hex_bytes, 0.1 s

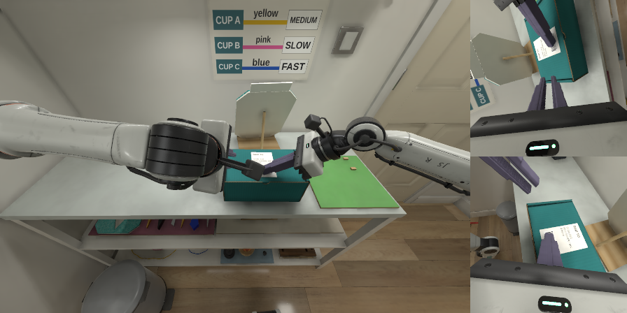R 96 370 336, -66 71 25, 35 -1 94, 0. L -13 301 313, 20 70 68, -13 71 -69, 14. Base. Head -4 43. Camera 499, 0 68 73, 100 0 0

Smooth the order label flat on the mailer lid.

7F57F9806800800800FFF800800800800800800E3F800800800800800
